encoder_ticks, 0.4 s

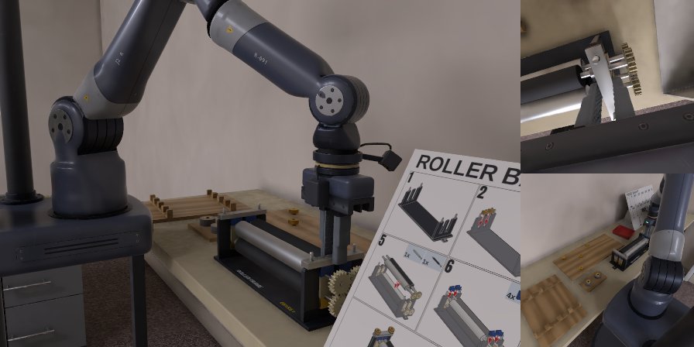R joints 59 49 73 0 58 -59, 327 -452 103, 0 0 -100, 0 -100 0, 17. Torso joints 496. Base. Camera -94 -979 337, 48 86 -17, 87 -49 0
2724,2609,2878,2046,2706,1372,17,496,0,0,2048

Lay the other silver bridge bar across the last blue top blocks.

2722,2613,2874,2043,2710,1376,27,496,0,0,2048
